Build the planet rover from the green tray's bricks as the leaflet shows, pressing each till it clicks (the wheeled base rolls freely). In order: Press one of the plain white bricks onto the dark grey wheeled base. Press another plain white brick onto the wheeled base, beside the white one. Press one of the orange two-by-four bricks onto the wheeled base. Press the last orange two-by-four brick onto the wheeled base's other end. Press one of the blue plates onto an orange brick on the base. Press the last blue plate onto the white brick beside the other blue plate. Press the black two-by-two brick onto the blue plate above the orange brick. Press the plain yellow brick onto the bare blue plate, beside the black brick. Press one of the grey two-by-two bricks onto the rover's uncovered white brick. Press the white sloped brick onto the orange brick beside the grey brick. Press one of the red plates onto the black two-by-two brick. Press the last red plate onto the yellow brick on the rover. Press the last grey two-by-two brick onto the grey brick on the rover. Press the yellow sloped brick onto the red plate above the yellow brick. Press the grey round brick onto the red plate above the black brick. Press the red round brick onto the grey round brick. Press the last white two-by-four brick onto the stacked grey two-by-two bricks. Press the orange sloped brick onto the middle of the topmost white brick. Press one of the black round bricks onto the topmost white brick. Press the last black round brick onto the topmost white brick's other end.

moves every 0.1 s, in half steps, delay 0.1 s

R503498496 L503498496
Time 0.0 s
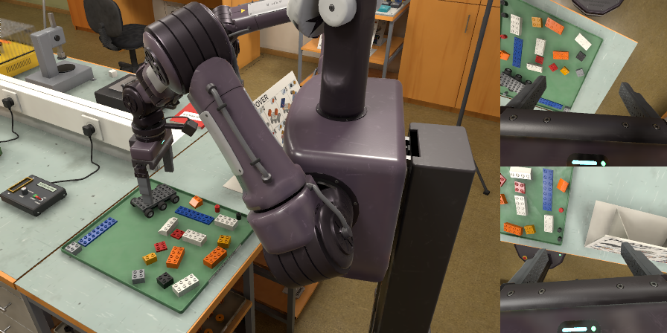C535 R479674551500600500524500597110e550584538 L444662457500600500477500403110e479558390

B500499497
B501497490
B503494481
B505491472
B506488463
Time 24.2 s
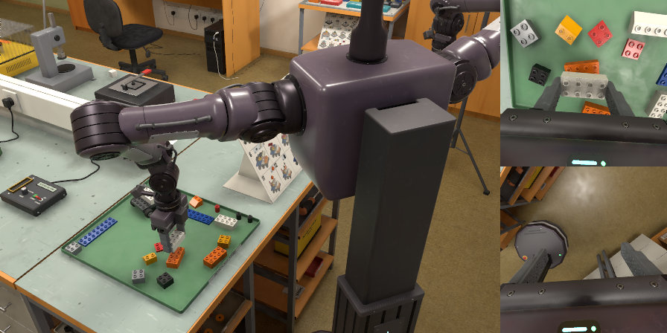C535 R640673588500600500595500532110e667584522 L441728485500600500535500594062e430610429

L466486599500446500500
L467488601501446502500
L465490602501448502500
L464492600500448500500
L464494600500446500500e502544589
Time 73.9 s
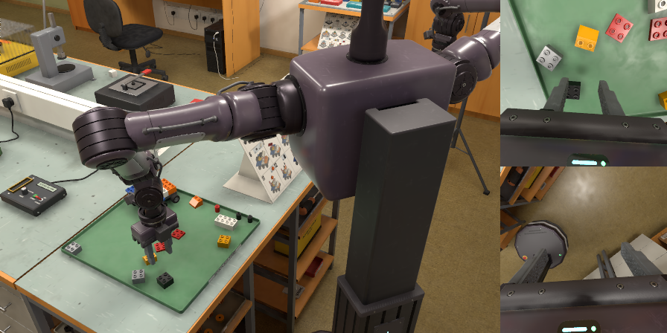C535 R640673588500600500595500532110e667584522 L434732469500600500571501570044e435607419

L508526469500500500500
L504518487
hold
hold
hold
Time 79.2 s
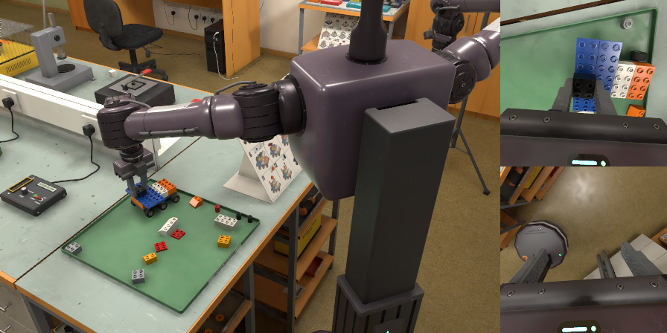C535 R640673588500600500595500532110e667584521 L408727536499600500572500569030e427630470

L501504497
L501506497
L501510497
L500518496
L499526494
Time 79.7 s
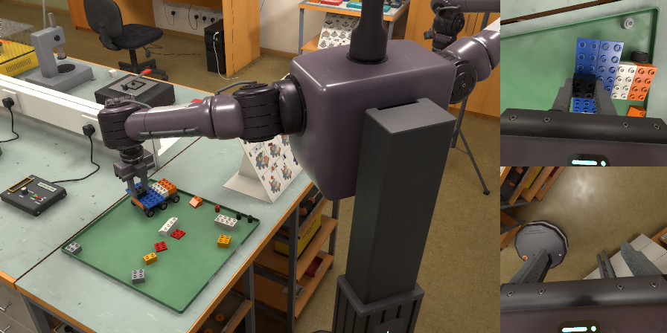C535 R640674588500600500595500532110e667584521 L408728537500600501572500569030e427631470

L498528492
hold
hold
L496520493
L496512493
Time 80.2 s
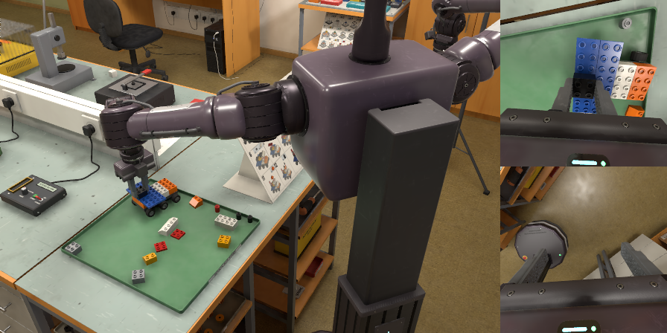C535 R640674588500600500595500532110e667584522 L409728537500600501572499569030e427631471

L497504495
L498498496
L498494496
L501492497
hold
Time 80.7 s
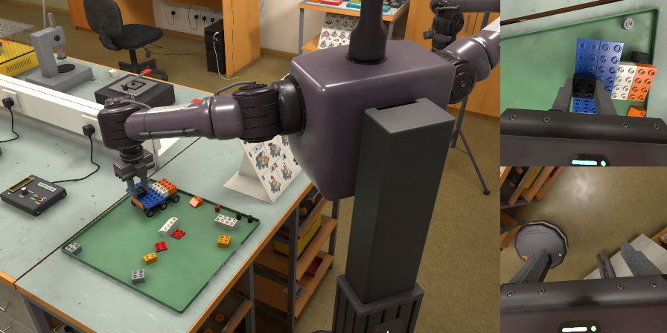C535 R639674588500600500595500532110e667584521 L408728537499600500572500569030e427631470

L502496499
L502500499
L502502499
L502504499
L501504497
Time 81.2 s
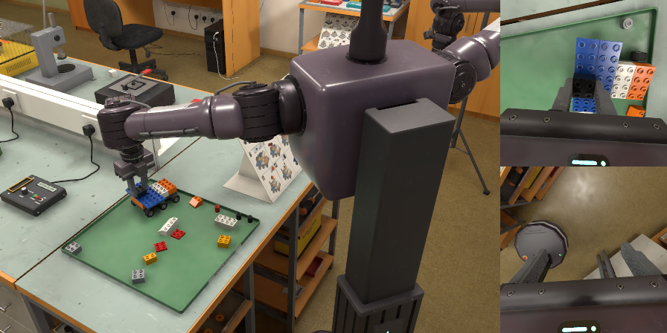C535 R640673588500600500595500532110e667584521 L408728537499600500572500569030e427631470

L501506497
L500510496
L500518496
L501526493
L501528493
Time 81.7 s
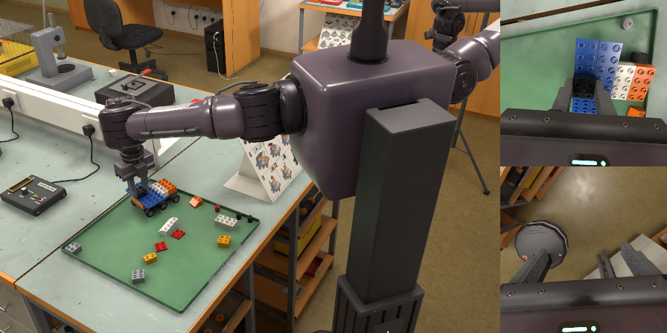C535 R640673588500600500595500532110e667584521 L408728537499600500572500569030e427631471

hold
L497528490
hold
hold
L498520492
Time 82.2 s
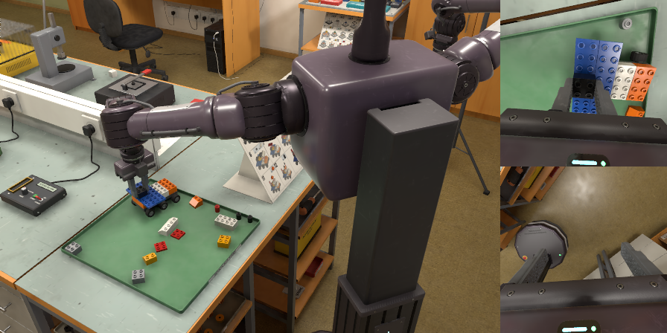C535 R640674588500600500595500532110e667584522 L409728537500600500572500569030e427631472

L499512494
L499504494
L499498494
L500494496
L501492497
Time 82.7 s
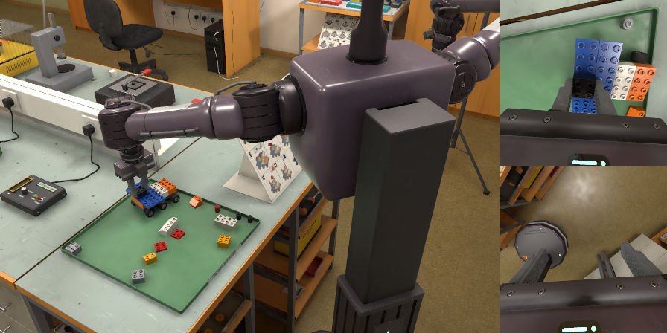C535 R640674588500600500595500532110e667584521 L408728537500600500572500569030e427631470

hold
L501496497500502500500
L501500497
hold
L502504499
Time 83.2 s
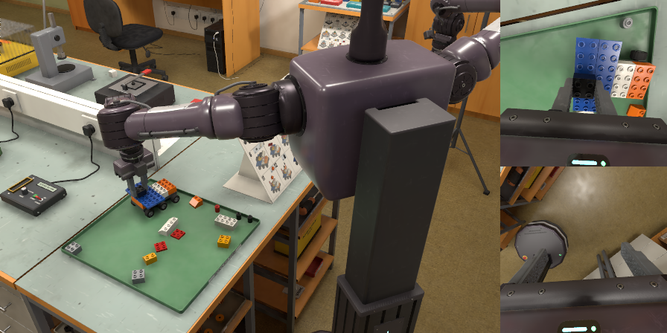C535 R640673588500600500595500532110e667584521 L408727536499600500573500569030e427631470

L502504499
L501508497
L500512496
L502518495
L501526493
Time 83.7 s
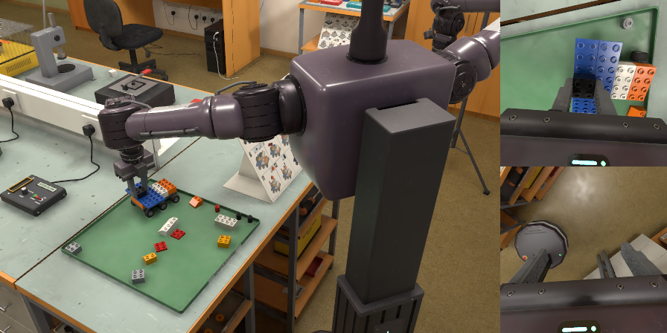C535 R640673588500600500595500532110e667584521 L408728537499600500573500569030e427631471

hold
hold
L497528490
hold
hold
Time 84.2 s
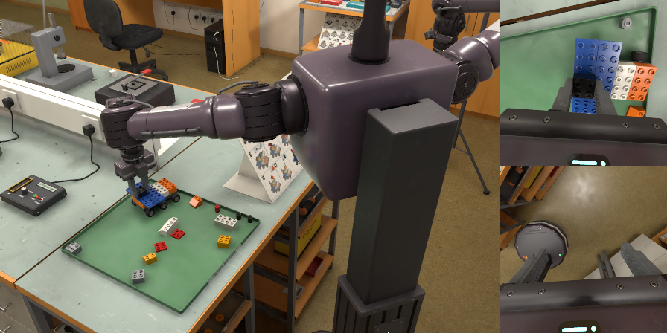C535 R640674588500600500595500532110e667584522 L409728537499600500573500569030e427631471

L497502499500500500500
hold
hold
hold
hold
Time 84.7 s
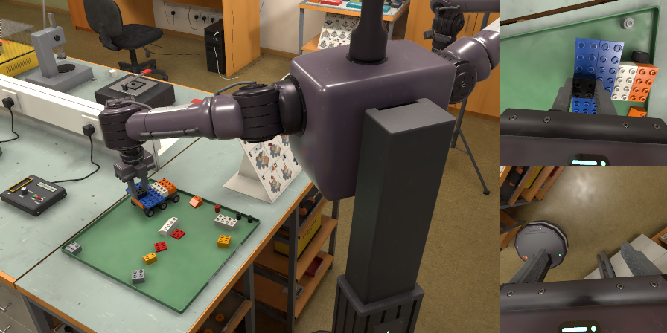C535 R640673588500600500595500532110e667584521 L408729537500600500573500569030e427632471

L499486498
L498474501
R501500497 L499472503
L502478499
L503486496
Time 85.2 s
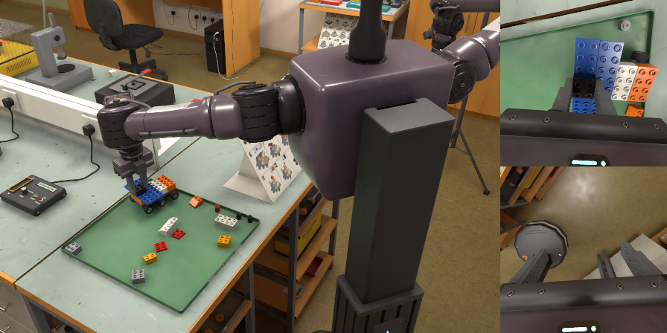C535 R639674588500600500595500532110e667584521 L408726537500600500573500569030e427630471

L503492496
L502496499
hold
hold
hold
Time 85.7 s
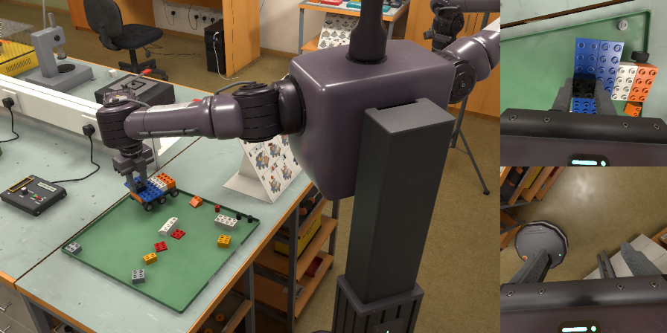C535 R640674588500600500595500532110e667584521 L408724537500600500573500569030e426630470

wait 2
L501502497
L501506497
L501506497
L501506497
L502506499
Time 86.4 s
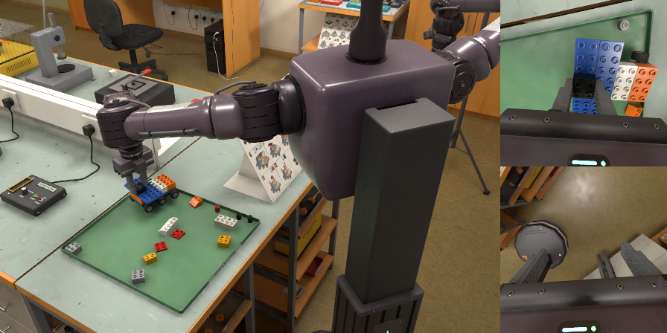C535 R640674588500600500595500532110e667584521 L408725537500600500573500569030e427630470

L502504499
hold
hold
hold
L501490497
L501486497500500500510
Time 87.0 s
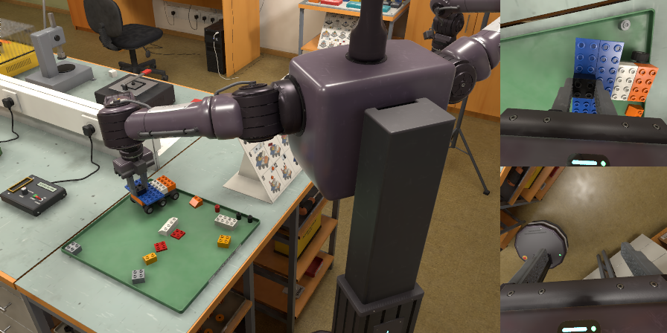C535 R640674588500600500595500532110e667584521 L408727537500600500573500569030e427631471

L502488499500500500507
hold
hold
L501498497
hold
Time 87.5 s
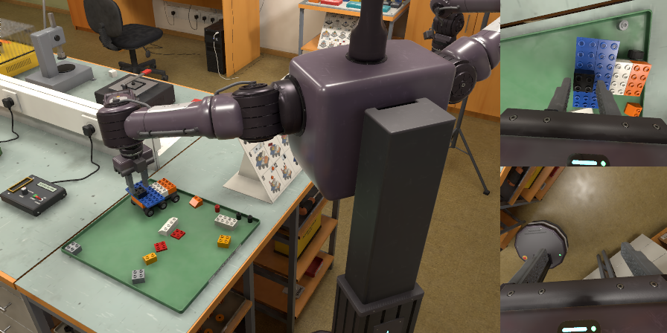C535 R640674588500600500595500532110e667584521 L408725537499600500573500569037e427630470

L501498497
L501484497
L501472497500500500476
L501478497
hold
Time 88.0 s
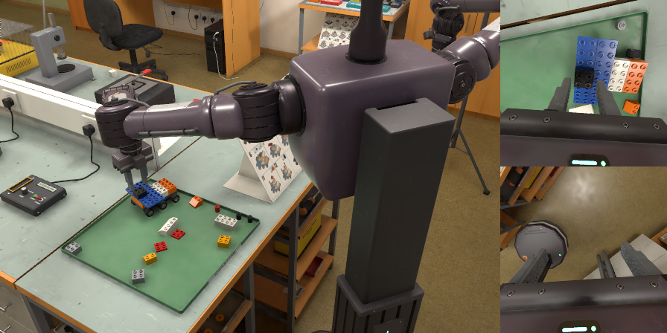C535 R640674588500600500595500532110e667584521 L408721537500600500573500569037e426629470

hold
hold
hold
hold
L501502497
L501506497
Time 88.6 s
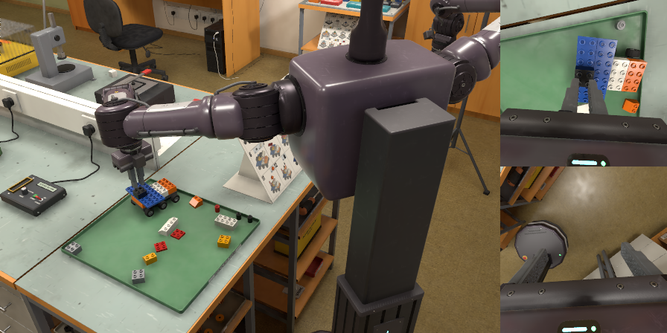C535 R640674588500600500595500532110e667584521 L408721537500600500573500569013e426629470

L501510497
L501512497
L502514495
L502514495
L500508496
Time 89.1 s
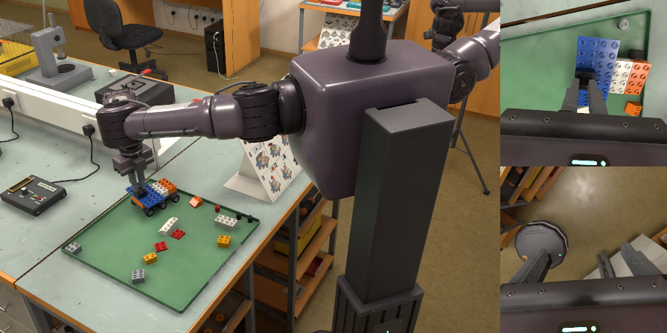C535 R640674588500600500595500532110e667584521 L408724537500600500573500569013e426630470

L501502497
hold
hold
L501504497
L501506497
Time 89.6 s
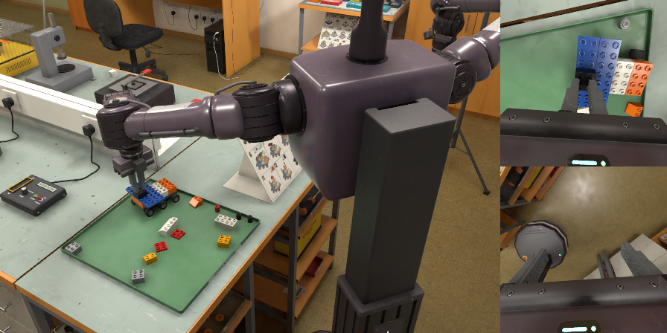C535 R640674588500600500595500532110e667584521 L408725537500600500573500569013e426630470

hold
hold
L500506496500500500500
hold
hold
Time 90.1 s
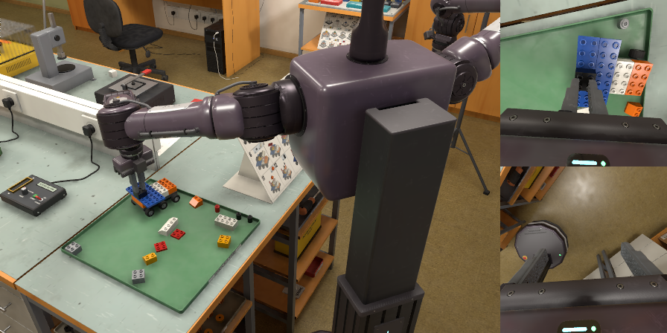C535 R640674588500600500595500532110e667584521 L408725537500600500573500569013e426630470

L500508496
L500510496
hold
hold
hold
L499492498
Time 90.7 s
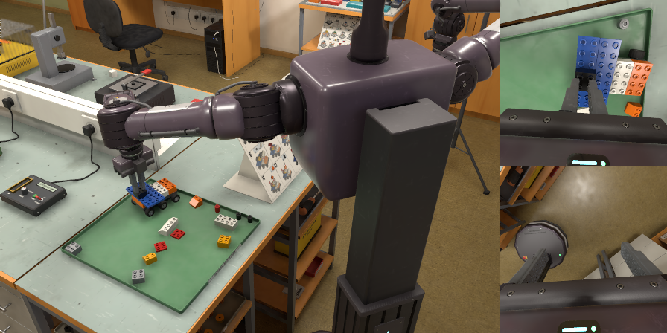C535 R640674588500600500595500532110e667584521 L408725537500600501573500569013e426630470

L500472500
L501458502
R502498495 L501460497
L501476497
hold
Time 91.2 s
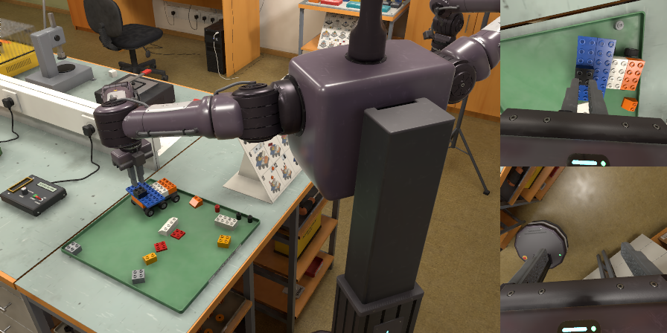C535 R640674588500600500595500532110e667584521 L408718537500600500573500569013e426628469

hold
hold
hold
hold
L519492485500496500500
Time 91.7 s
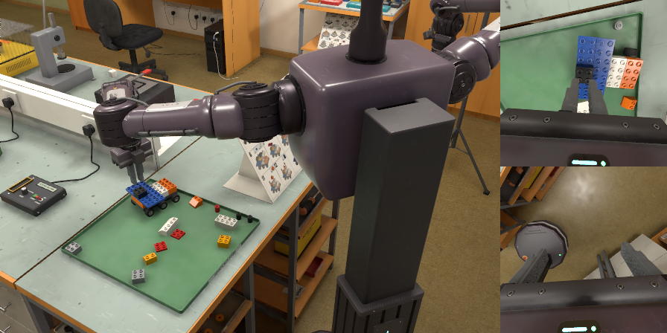C535 R640674588500600500595500532110e667584521 L408717537500600500573500569013e426628469

L542490472500490500531
L564498458500484500500
L580508447500478500500
L589514442500476500500
L591518441502476499500
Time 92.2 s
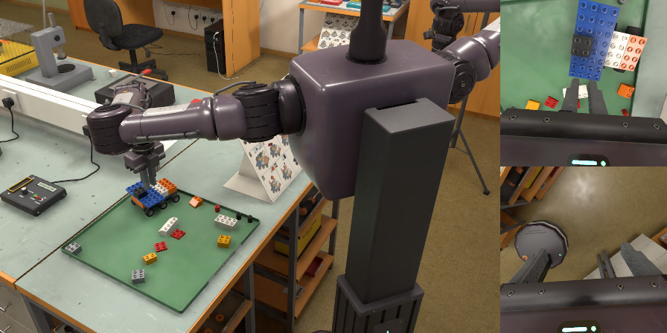C535 R640674588500600500595500532110e667584521 L421717529499600500564500577018e425627459

L591522441502478499500
L591524441499478498500
L590526444499478498500
L590526444500476500500
L589528442500476500500
